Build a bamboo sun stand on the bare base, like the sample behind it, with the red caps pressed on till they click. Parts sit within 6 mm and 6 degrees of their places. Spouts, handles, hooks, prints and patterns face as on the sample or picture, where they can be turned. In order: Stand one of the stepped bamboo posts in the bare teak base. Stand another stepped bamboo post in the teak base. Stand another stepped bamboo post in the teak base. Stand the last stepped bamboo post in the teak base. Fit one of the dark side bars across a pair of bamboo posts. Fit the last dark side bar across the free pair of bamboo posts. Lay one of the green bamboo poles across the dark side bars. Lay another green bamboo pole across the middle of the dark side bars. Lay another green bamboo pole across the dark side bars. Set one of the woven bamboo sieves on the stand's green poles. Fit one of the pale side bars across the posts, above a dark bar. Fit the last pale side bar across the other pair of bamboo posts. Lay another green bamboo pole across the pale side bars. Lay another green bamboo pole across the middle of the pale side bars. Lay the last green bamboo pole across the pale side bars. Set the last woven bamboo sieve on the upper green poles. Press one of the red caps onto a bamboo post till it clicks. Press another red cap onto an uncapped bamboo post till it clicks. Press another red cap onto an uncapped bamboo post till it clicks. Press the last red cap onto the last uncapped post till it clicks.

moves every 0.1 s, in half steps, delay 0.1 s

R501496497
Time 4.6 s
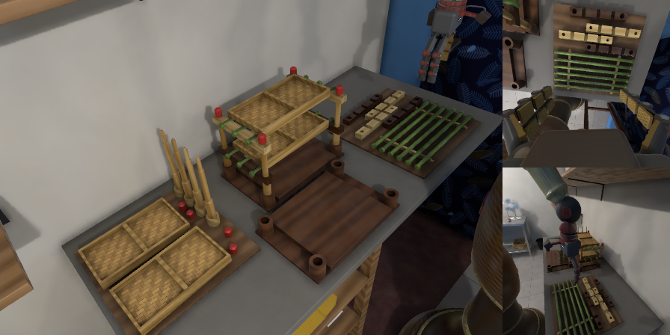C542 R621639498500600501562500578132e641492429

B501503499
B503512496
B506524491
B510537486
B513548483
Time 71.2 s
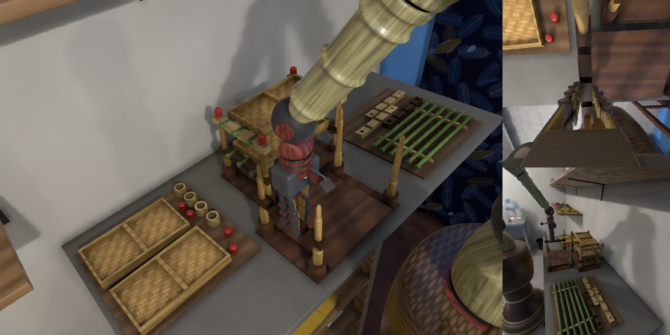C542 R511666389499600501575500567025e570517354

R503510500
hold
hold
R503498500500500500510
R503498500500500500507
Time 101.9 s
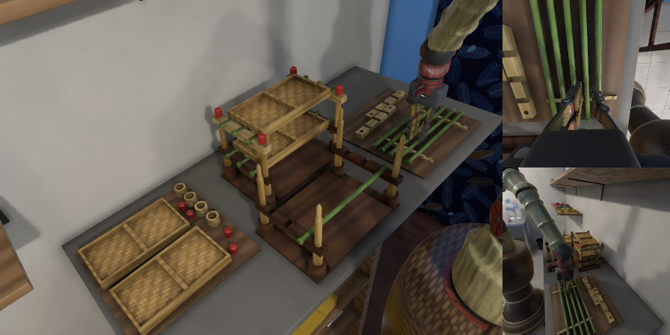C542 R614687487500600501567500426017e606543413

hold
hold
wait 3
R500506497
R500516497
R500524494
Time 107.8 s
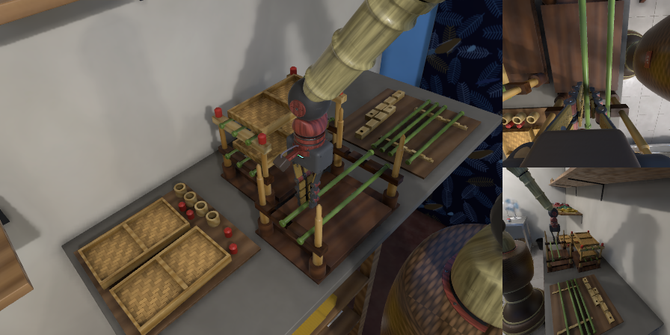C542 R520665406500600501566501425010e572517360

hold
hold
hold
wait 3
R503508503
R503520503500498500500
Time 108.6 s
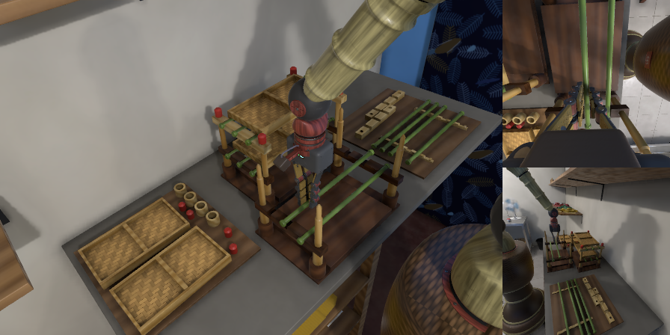C542 R520665406499600501566501425010e572517360

R503524503
R501518501501500501510
R503508500501500501508
hold
hold
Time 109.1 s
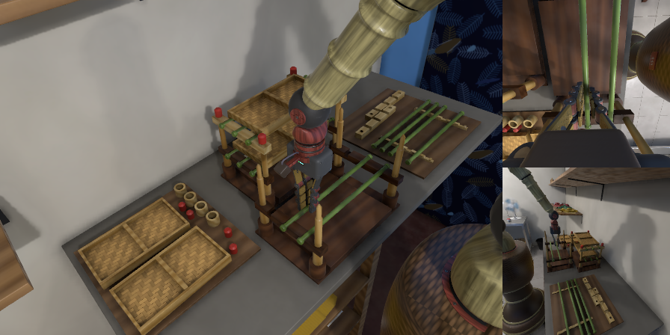C542 R520670407499600501567501426010e569519363

hold
hold
hold
hold
R501478499500500500505
R503458500
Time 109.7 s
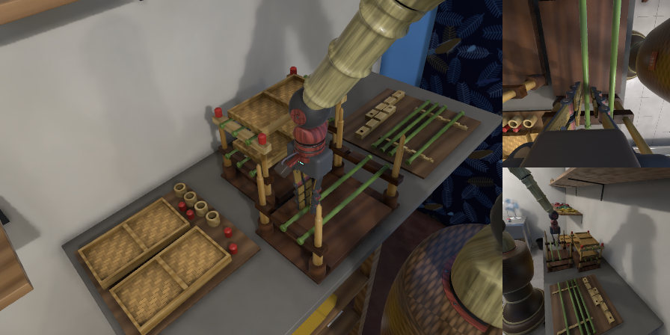C542 R520670407499600501567501426019e569519363

R511436509
R523430519
R543440539
R562458560499500499495
R577478576
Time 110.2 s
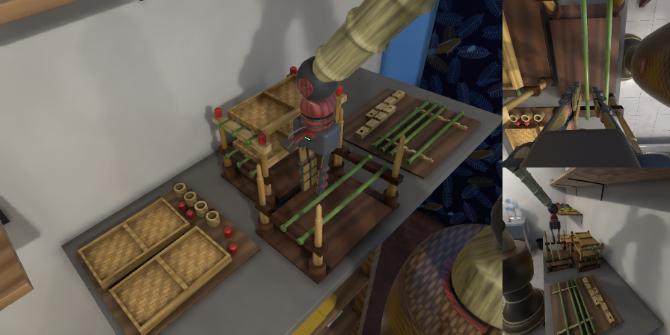C542 R525656412499600501567502426024e578515357

R582490584
R585502585
R587508586
R587512586
R587514586
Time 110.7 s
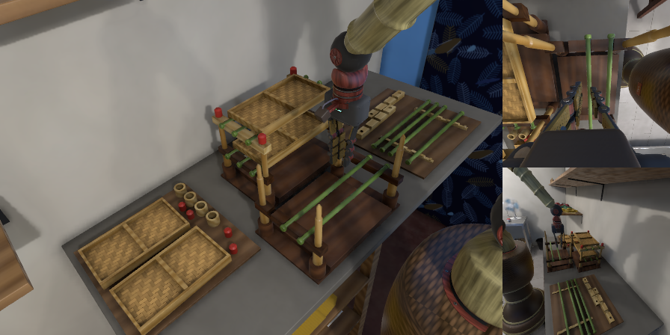C542 R545655432499600500567501426018e582515364

R584516586
R584518586
R581520586
R581524586
R581526586
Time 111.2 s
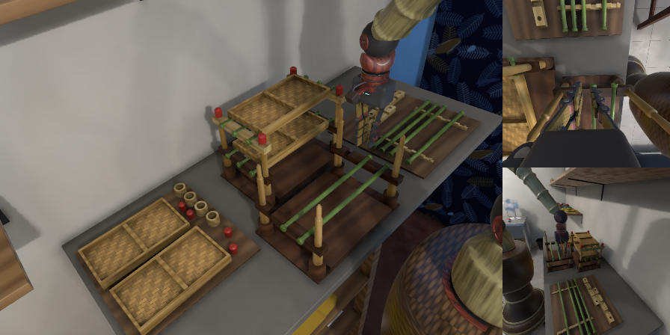C542 R566660454499600500567501426018e585519378

R581526586
R578528586
R577530587
R575532586
R575534586
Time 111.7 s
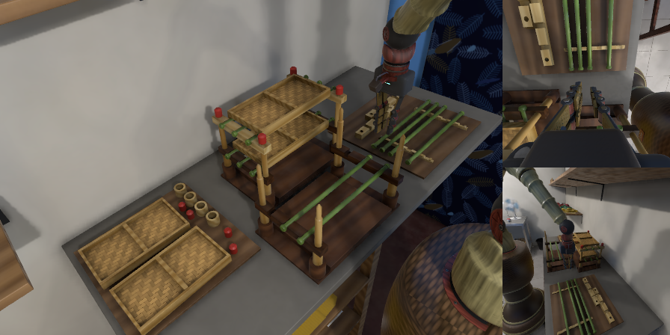C542 R585667476499600500567500426018e591528396

R573540583
R570546580
R559554568
R545560551
R525556526
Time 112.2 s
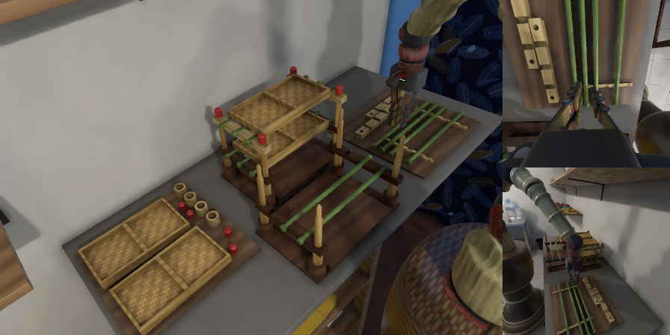C542 R602679496500600500567500426018e599541414

R508542509
R499522499
hold
hold
hold
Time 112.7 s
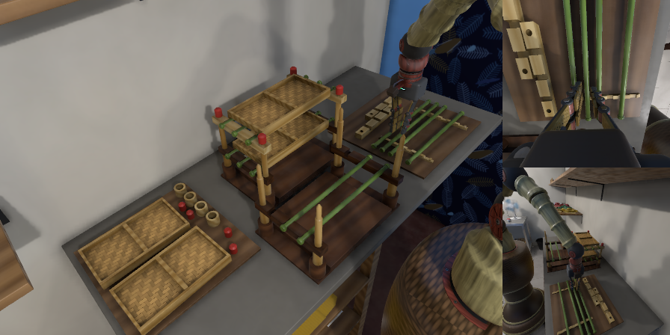C542 R604686498500600501567500426018e600547419

R501498499
hold
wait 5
R499494496
hold
hold
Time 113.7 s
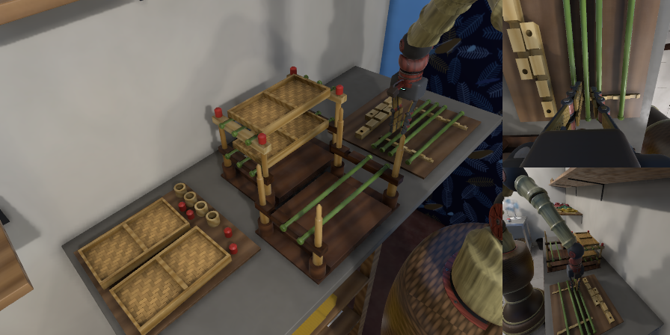C542 R604686498500600501567500426018e600548419

hold
R499508496
R499520493
R499526493
R499520496
R500516497
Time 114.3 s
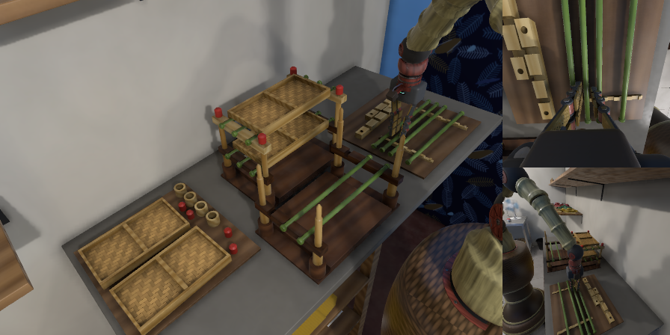C542 R604690497500600501567500426018e600549420

R500514497
R500508497
hold
hold
R500496497501500501482
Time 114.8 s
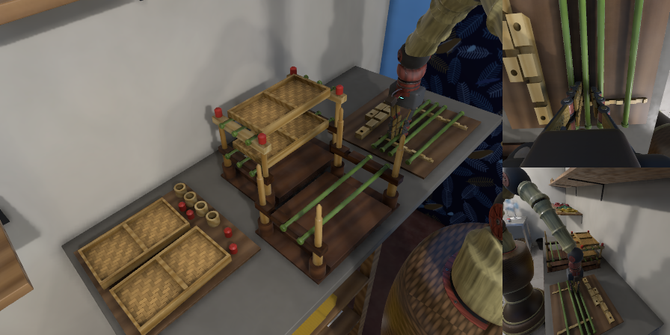C542 R604694497500600501567500426018e600551422

R500496497
hold
hold
hold
hold
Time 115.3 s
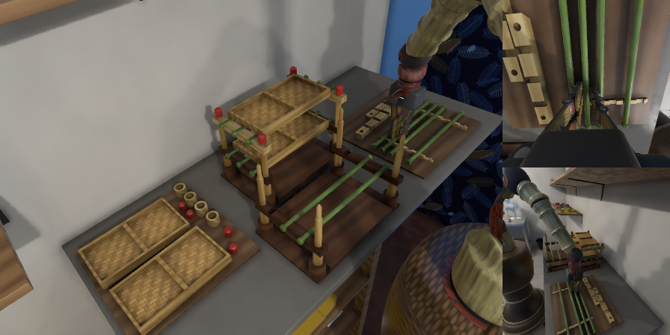C542 R604694497500600501567501426012e601551421

hold
hold
R500492497
R500478497
R499458496
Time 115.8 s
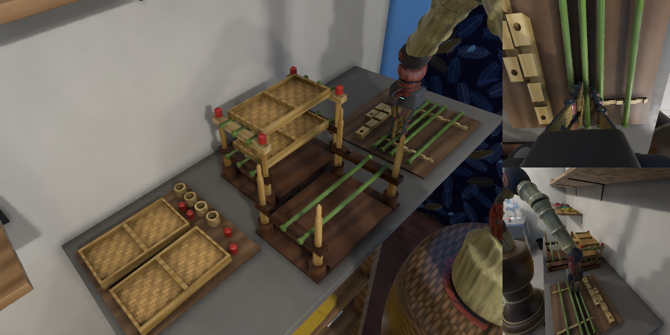C542 R604693497500600501567501426010e601551421

R492432488
R482416475
R466412458
R452418441
R440432430
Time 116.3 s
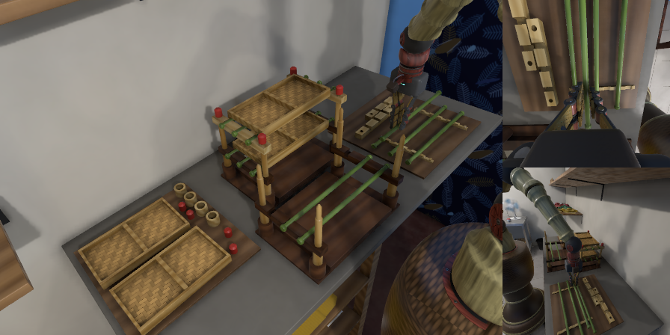C542 R601678493500600502567502426010e599540412

R434440425497502500500
R432450419
R429456419
R426462416499502501500
R425466417
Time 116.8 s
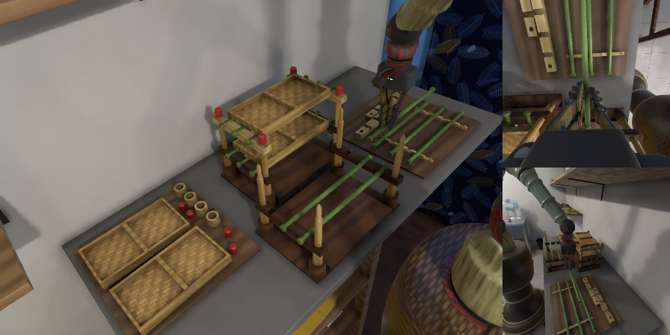C542 R584664475500600502566501425010e592527395

R422470417
R420474418
R417478421
R416482423499502501500
R412488424
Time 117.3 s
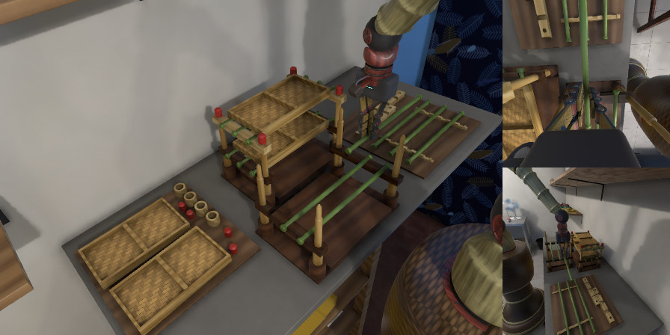C542 R565658455500600502566501425010e586519379

R409492427
R407494431
R407498434
R407504434
R406508435499498501500
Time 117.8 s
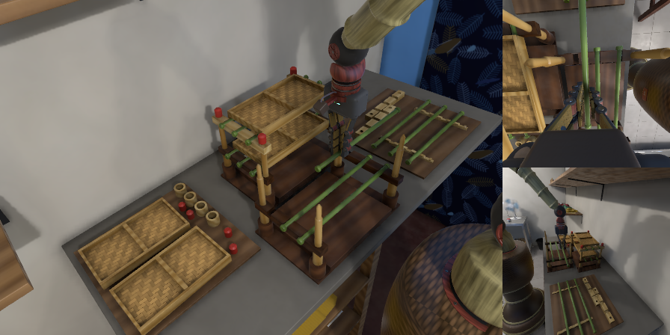C542 R542656438500600502565501424010e580517369

R406514435
R408522438
R415530442499498501500
R427532448
R446526460500498503500
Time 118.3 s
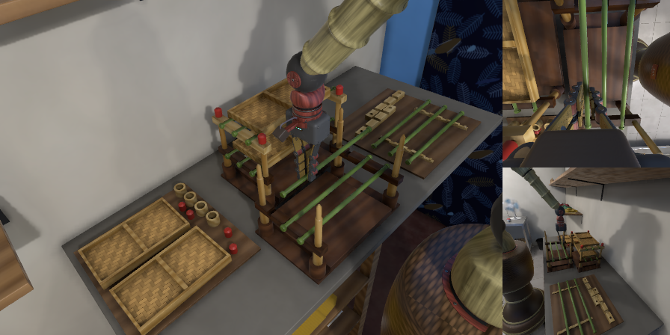C542 R519661422501600501566500425010e570519367

R467520471
R486508485
hold
hold
R503498500
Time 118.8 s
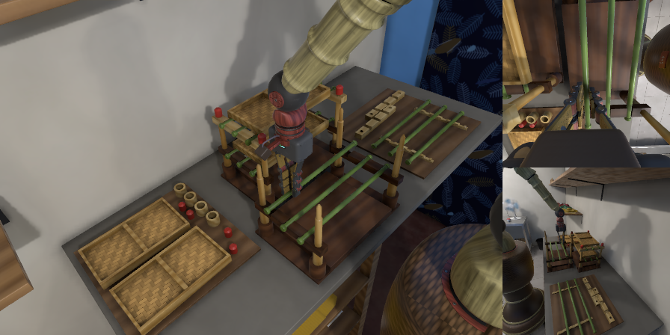C542 R511665416500600501567501425010e565521367

hold
hold
hold
R504498502
hold
R504498502
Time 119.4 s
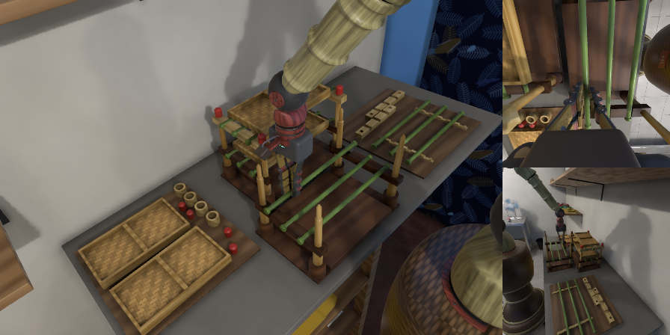C542 R511665416500600501567501426010e565521367

hold
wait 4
R500508500
R499518501
R499524501
R500518503499500501510
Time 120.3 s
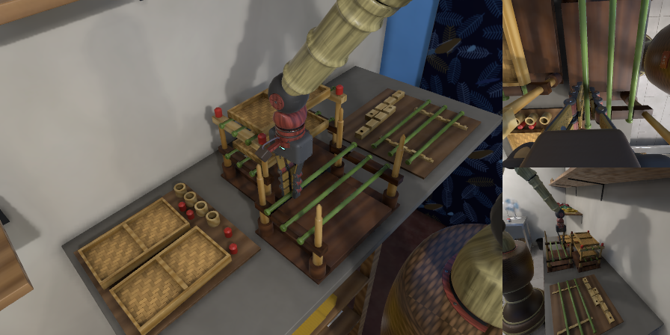C542 R511668416500600501567501425010e564522368

R503508500499500501509
hold
hold
hold
hold
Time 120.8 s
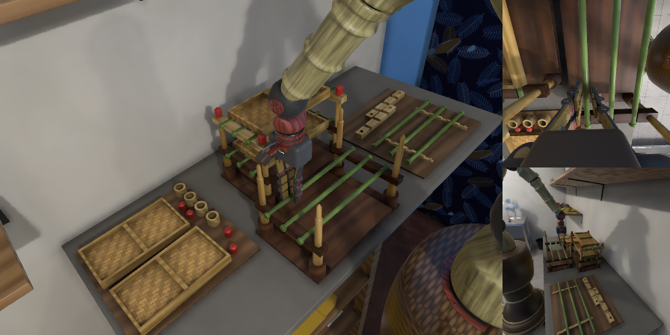C542 R510670417499600500567501425020e562523370

hold
hold
R503480500500500500505
R503460497
R503438492500494500500
R503432480500488500506
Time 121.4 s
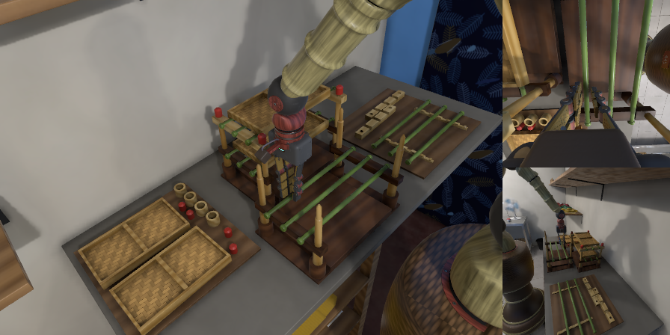C542 R510667416500600500567500425019e564522368

R501444463500480500500
R497462448500474500500
R485478437500468500500
R475490433500464500500
R461498435499462499500
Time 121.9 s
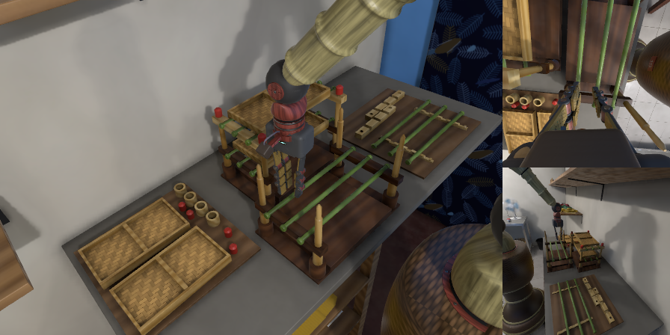C542 R509656407499600501579501439025e571516359

R452504443497460500500
R442508453497460500500
R435512460499460501500
R429514465499462501500
R427516470499462501500
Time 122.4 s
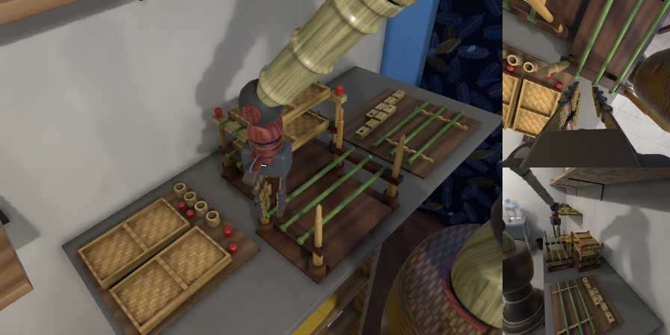C542 R496657393500600501595500469025e564517356

R426518474499460501500
R423518477500460503500
R421518481500460503500
R421518481500462503500
R420520482499462501500
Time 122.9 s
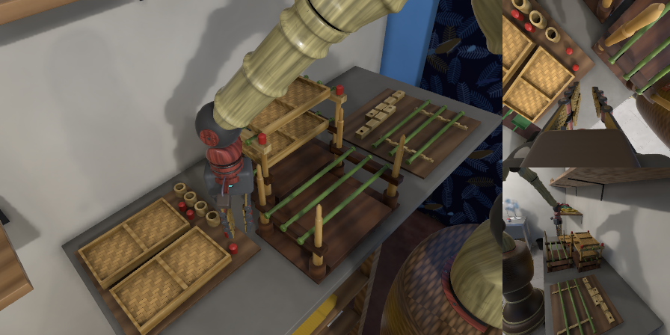C542 R476662386500600501600500502025e549524357

R421520484499462501500
R421522486500460503500
R421522486500460503500
R421524486500460503500
R421524486500462503500
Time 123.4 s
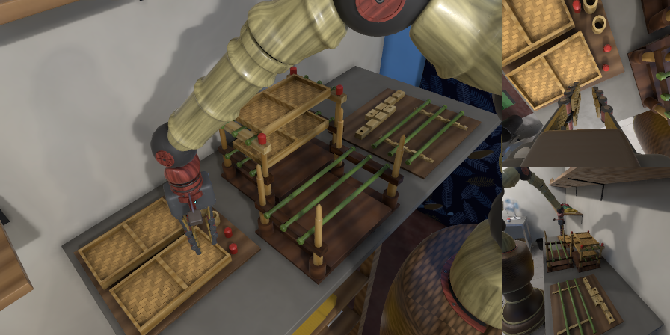C542 R456668382500600501593500536025e534533358

R424530486500462503500
R428534488499462501500
R439542491500466500500
R453546494500474503500
R477544497500484503500
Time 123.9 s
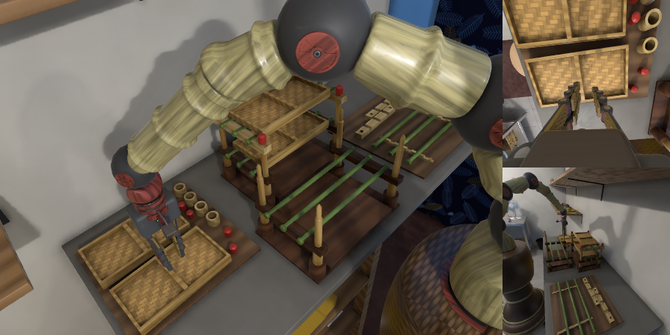C542 R436677379500600500577500564025e519546358

R494532500
R503516500
hold
hold
hold
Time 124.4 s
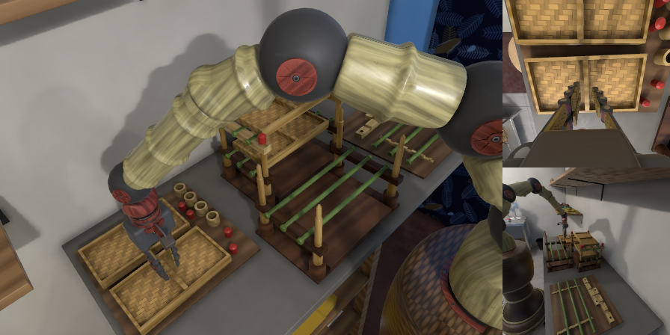C542 R433685379499600500572500569025e514551359

hold
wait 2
R503510500
R501524501
R503532503
R501526501
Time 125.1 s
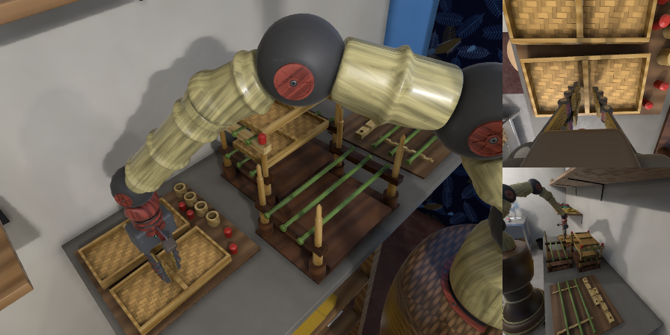C542 R433688379499600500572501569025e513553359

R503514500
hold
hold
R504494499501500501474
hold
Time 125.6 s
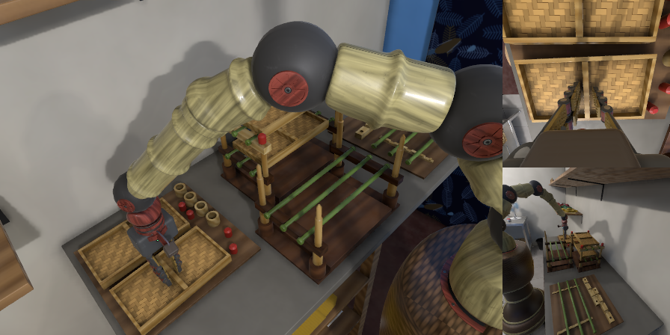C542 R433691379499600500572501569025e512555359

R503496500
hold
hold
hold
hold
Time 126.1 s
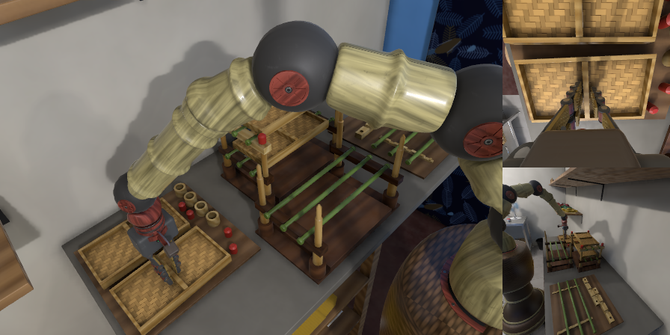C542 R433691379499600501572500569015e512555359

hold
hold
hold
R503494500
R503478500
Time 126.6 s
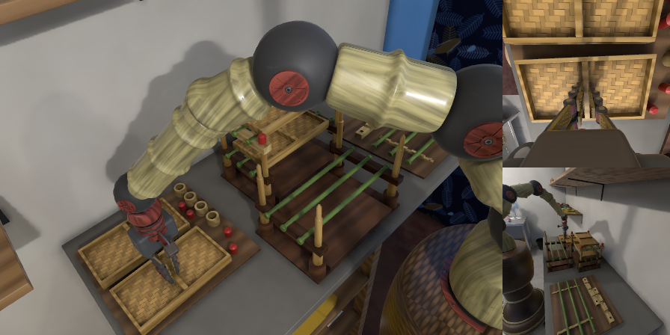C542 R433691379499600501572500569011e512555359

R503458500
R504430499
R510410499
R520394501
R532388502
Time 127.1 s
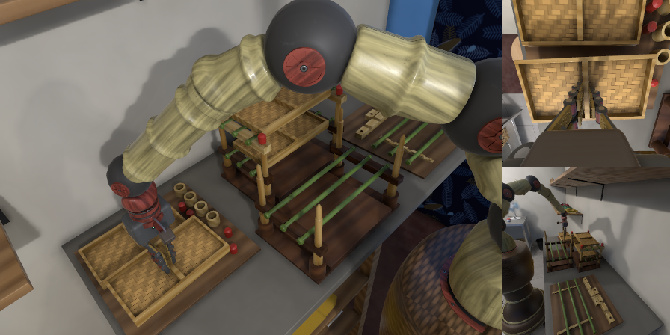C542 R434678379498600501572501569011e517548358

R542388504
R549390503
R556394504
R561396506
R568398508500502497500
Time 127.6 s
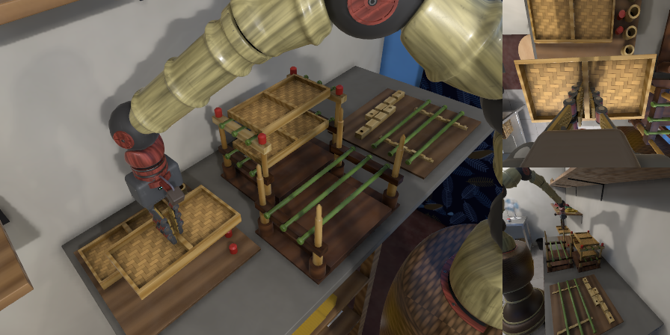C542 R445652380498600501572501569011e532531356

R570402511
R576408514
R582414517
R590424522
R597438530
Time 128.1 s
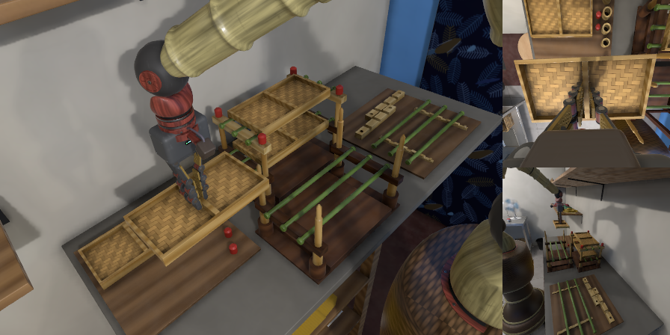C542 R463629383498600501573501569011e553518353

R605454536499502499500
R608468541
R609480543500502497500
R609488546
R608494547500502497500
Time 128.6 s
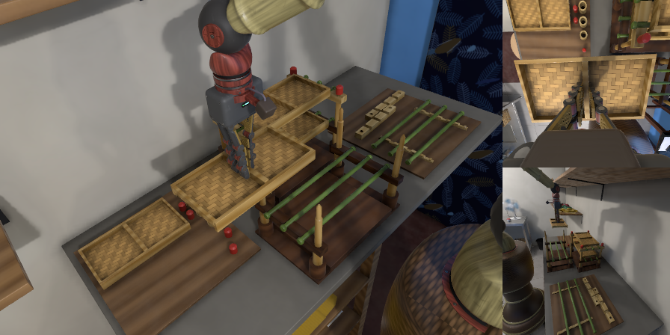C542 R488621393498600500573501568011e574511350

R607498550
R607502553501502499500
R607504555501502499500
R606510557
R602514558
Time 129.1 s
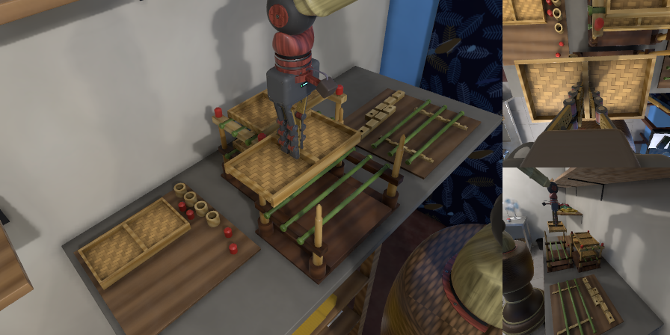C542 R514622405498600500574501567011e588508345

R592520559
R582520558
R562518546
R540512531
R519506515
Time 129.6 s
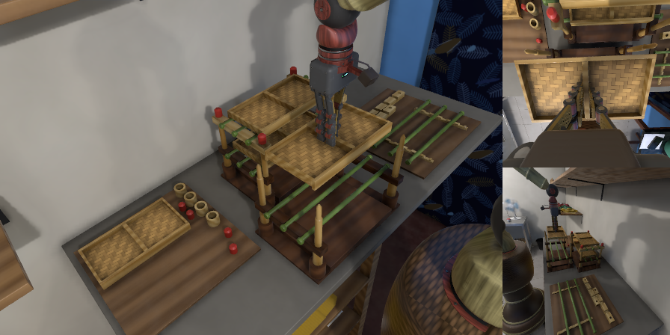C542 R533627418498600500574501567011e591509345

hold
hold
hold
R503496500
hold
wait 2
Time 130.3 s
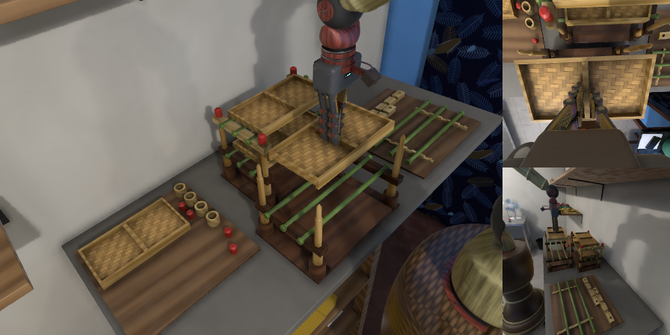C542 R535628420499600501574500567011e591509346

hold
R503512497
R504530496500502500500
R504558496
R503578500
R503594500
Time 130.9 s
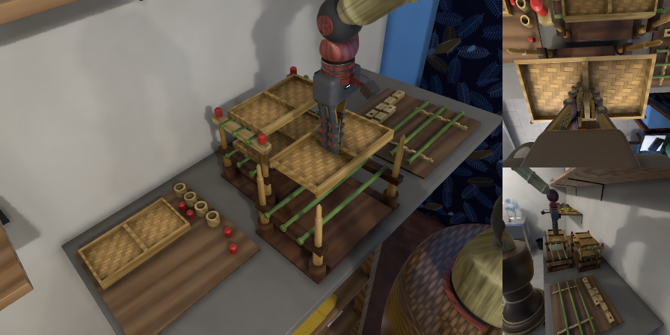C542 R535636419500600501575500566011e589510348

R503596500
R501590499
R501580499
R503560497
R504540499
